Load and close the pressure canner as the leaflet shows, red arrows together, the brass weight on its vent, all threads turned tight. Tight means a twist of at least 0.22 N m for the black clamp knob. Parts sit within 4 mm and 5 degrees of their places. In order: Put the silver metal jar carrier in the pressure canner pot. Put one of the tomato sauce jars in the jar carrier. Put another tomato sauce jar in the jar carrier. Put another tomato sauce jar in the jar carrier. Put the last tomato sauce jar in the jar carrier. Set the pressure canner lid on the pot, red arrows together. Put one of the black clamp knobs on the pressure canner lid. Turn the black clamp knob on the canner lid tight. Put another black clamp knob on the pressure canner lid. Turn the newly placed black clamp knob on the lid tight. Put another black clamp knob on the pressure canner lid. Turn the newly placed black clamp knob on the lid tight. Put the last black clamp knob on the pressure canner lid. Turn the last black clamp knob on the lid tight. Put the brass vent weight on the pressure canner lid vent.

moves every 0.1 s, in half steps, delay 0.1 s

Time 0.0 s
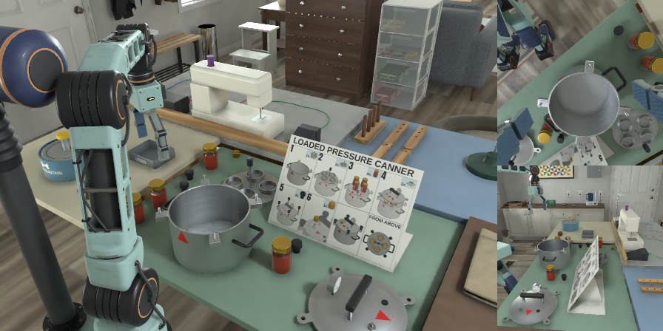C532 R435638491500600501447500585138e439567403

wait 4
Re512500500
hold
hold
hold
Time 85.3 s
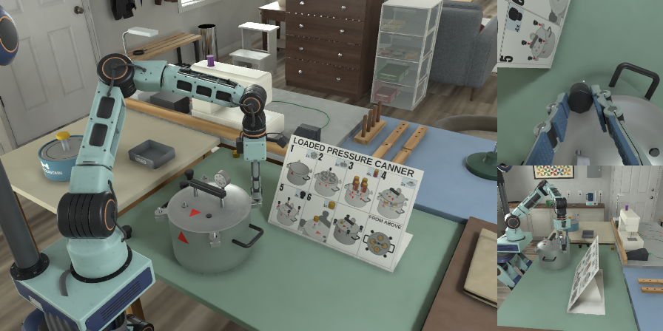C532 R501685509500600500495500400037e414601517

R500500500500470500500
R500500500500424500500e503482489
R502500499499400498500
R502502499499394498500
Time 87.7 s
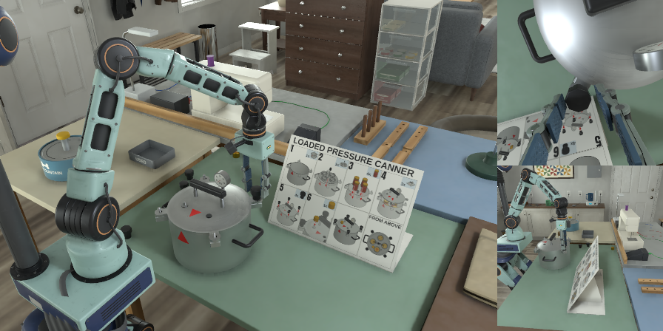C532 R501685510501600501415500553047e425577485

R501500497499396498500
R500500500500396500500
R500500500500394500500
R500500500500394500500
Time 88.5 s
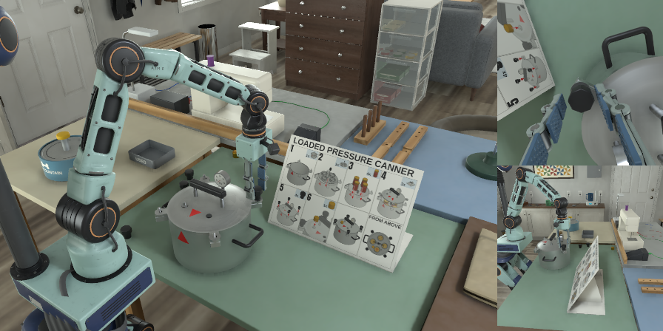C532 R501685510501600500450501414047e430574476

R500500500500428500500
R500500500500468500500
R500500500500490500500
hold
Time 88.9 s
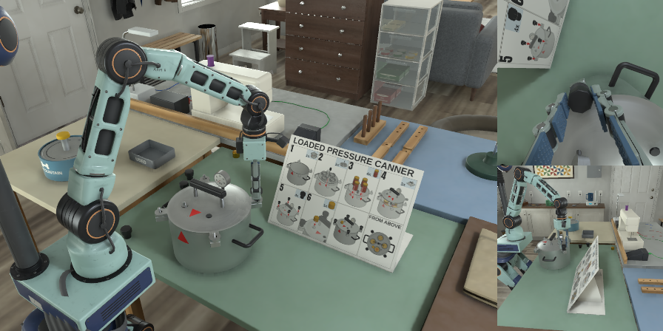C532 R501685509501600500500500400034e431574473

hold
hold
hold
R501500502500546500500
R501500502500590500500
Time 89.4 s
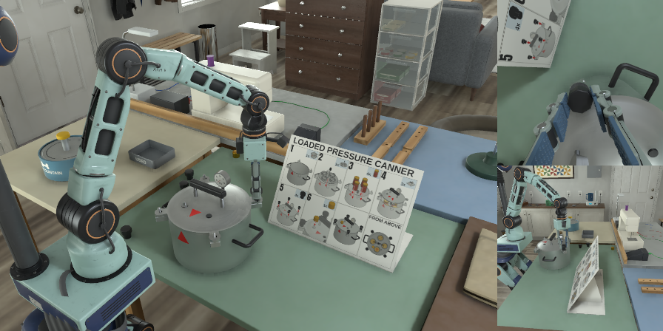C532 R501685509501600500501500400034e431574473

R499500503500610500500e487504521
R499500503500610500500
R499500503500610500500
R499500503500612500500
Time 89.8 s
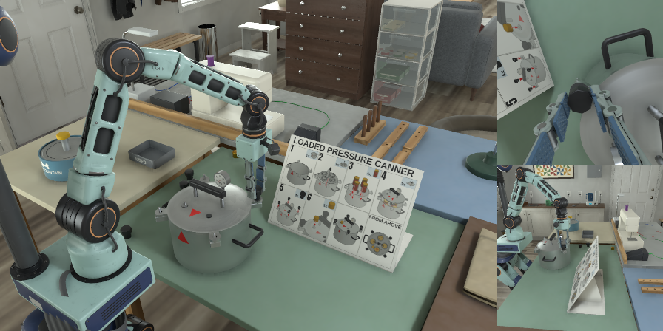C532 R501685509501600500434501425034e429575477

R500500504500610500500
R500500504502610499500e486506524
R500500504502610499500
R500500504502608499500
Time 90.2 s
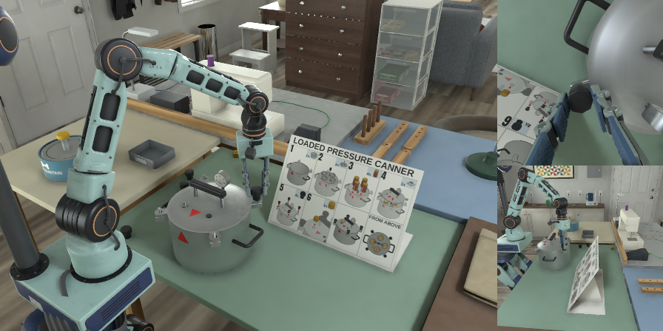C532 R501685509501600500400501498034e427576481

R500500504503612501500
R500500504503610501500e485512530
R500500504501610502500
R499500505501610502500
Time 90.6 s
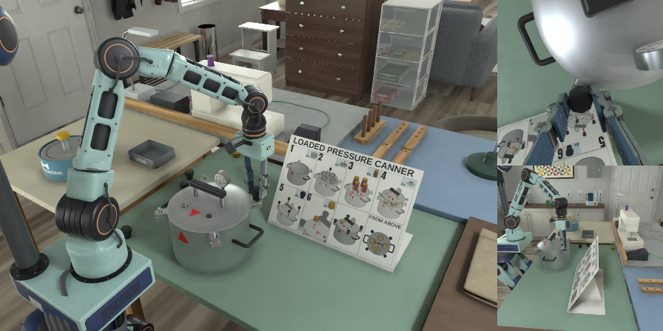C532 R501685509501600500430501571034e424578487

R499500505503610501500
R499500505502608499500e482516533
R500500507502608499500
R500500507503610501500
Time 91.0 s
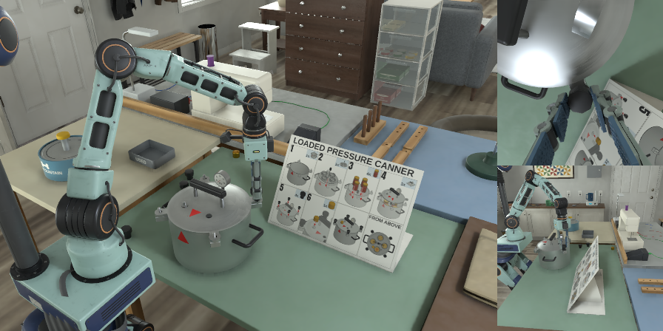C532 R501685509501600499504501600034e421581494

R500498507503610501500e483526538
R500498507502610499500
R500498507502610499500
R500498507502608499500e484530540
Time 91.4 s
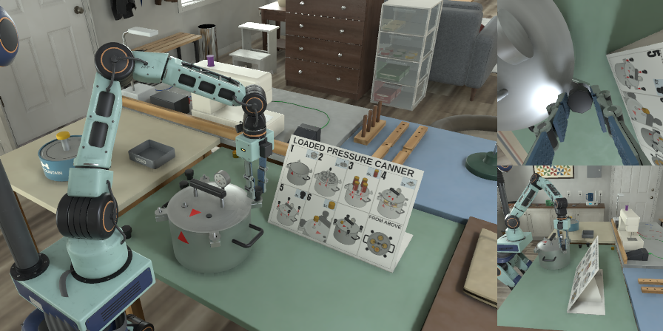C532 R501686509500600499576500565034e418587502

R501498509502610499500
R501498509502610499500
R501498509503610498500e485540539
R501498509503610498500e486542540
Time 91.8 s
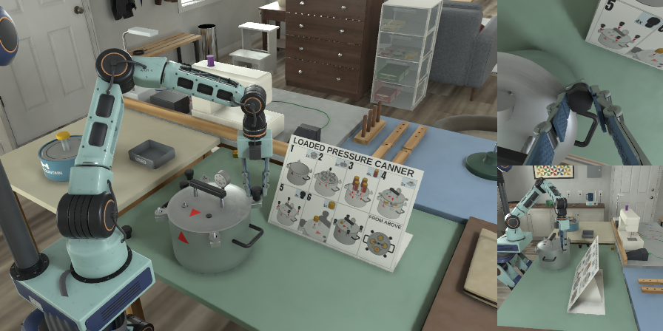C532 R501686509500600499599500489034e416593510

R501498509502610499500e491542536
R501498509502608499500e493540532
R499498510502608499500e495542531
R499498510503604501500e496540528
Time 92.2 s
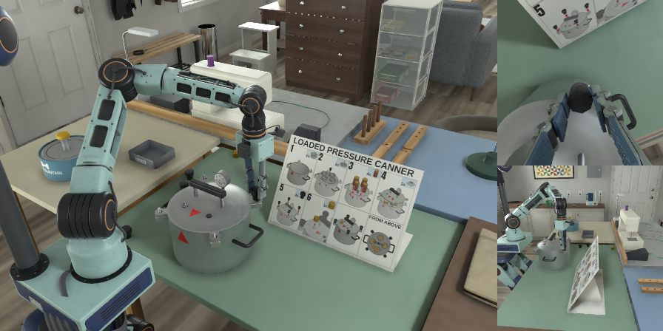C532 R501686509501600500559499419034e414603518

R499498510503586501500
R501498509502564499500
R501498509502542499500
R499498510503528501500e499526514
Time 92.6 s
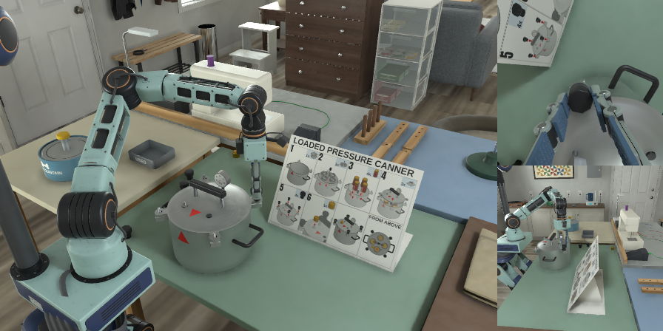C532 R501686509501600499504499400034e413609523

R499498510503514501500e501524513
hold
hold
hold
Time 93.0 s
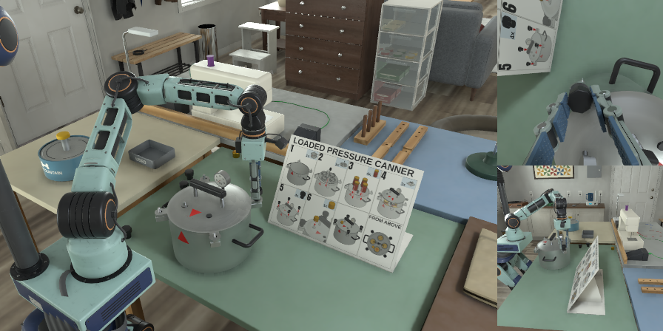C532 R501686509501600499488499401034e414613525

R498500501500500500500
hold
hold
R499500503
R500500500
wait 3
R500500500500500500513
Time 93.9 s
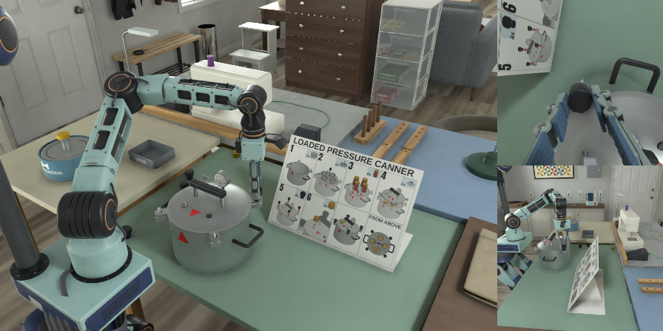C532 R501686509501600499488499401034e413613525

hold
hold
hold
hold
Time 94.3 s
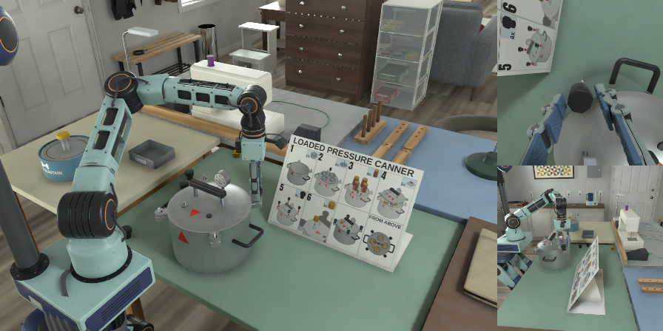C532 R501686509501600499488499401047e413613525

hold
R500482500503502501500
R498460501503500501511
R484440509500480500500
R469432523499458498500
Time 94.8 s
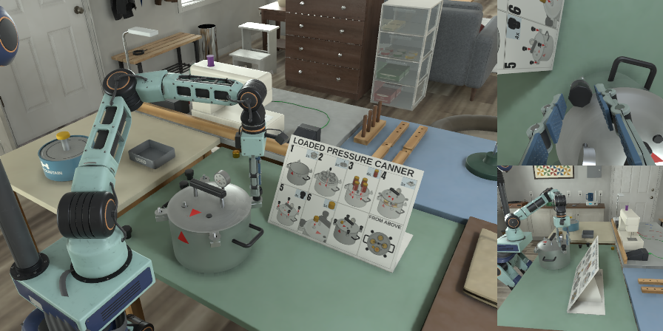C532 R501680509501600500490500401049e413611524

R450434538500438500500e447460477
R439440550500424500500e438460474
R433456555498418501500e435462471
R432470558498418501500e441466470
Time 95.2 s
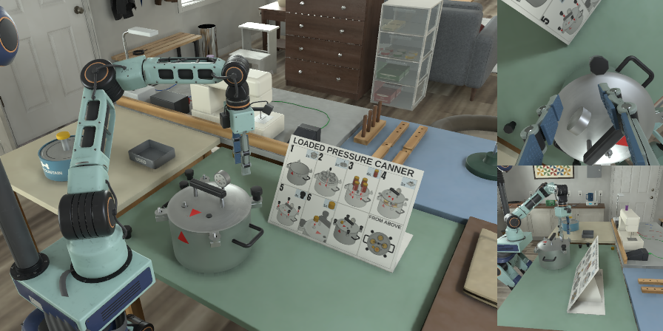C532 R490666518501600500538500408058e402602519

R436484561500418500500e445472469
R438494560500418500500e453476472
R439504559500416500500
R443512557500418500500
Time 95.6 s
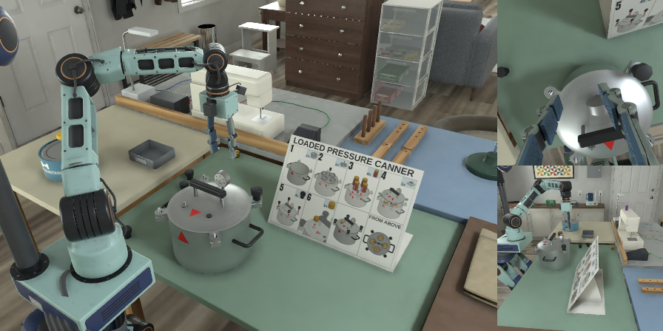C532 R476663531501600500585499448058e390596512

R445516557500418500500
R447520556500420500500
R447526556501420502500e485490486
R449530555500416500500e487494489
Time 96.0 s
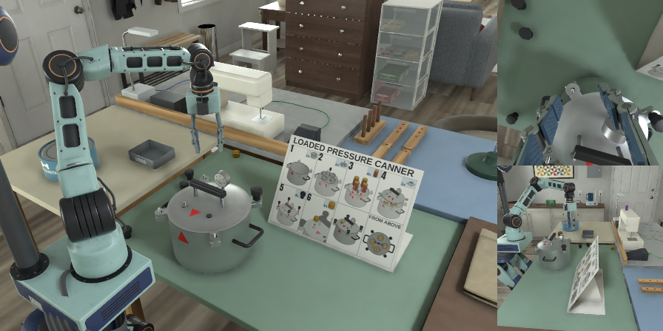C532 R464667544501600500600499507058e384592507

R452532553500418500500e492494491
R452534553500418500500e496496493
R454538552500420500500e499498498
R453542555502418499500e501502502
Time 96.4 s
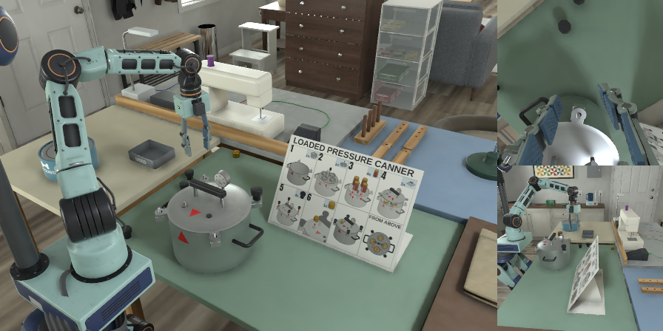C532 R453675556501600500576499565058e382591505

R455546554503418501500e502506508
R456552551501418502500
R457558553500418500500
R460564551502418499500
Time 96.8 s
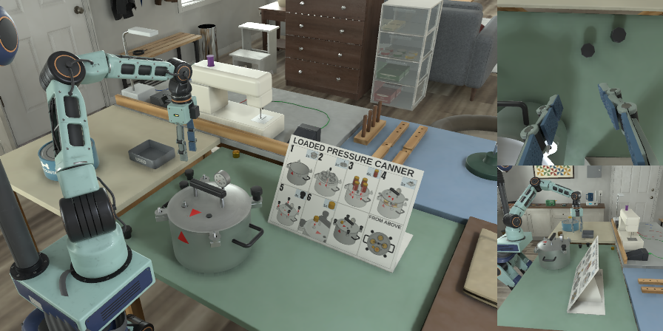C532 R443686568500600500524500597058e382592507

R463572547502420499500
R468578540502424499500e504530527
R475578529500434500500
R485570518500448500500
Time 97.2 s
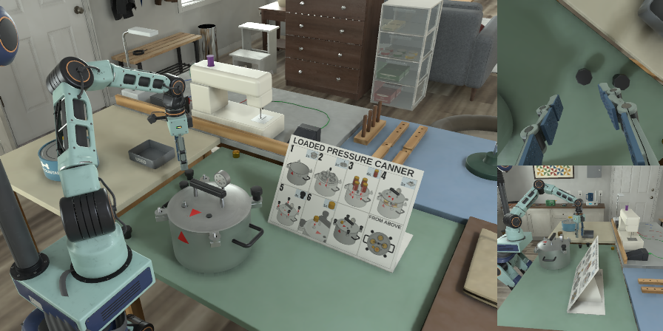C532 R435702577501600500466500594058e384598513

R494552510503468501500
R498538504503486501500
R498520501
R500506500500498500500
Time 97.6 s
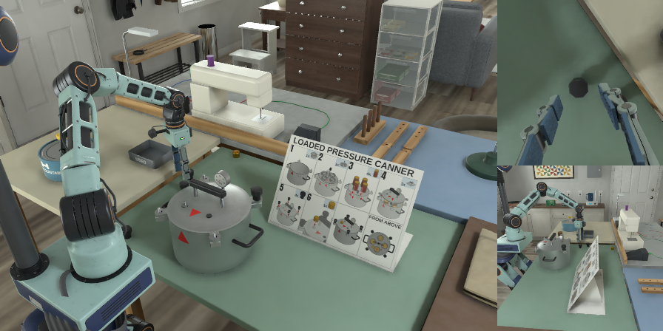C532 R434712579501600500447500585058e386602516

hold
hold
R501514497
R502530496
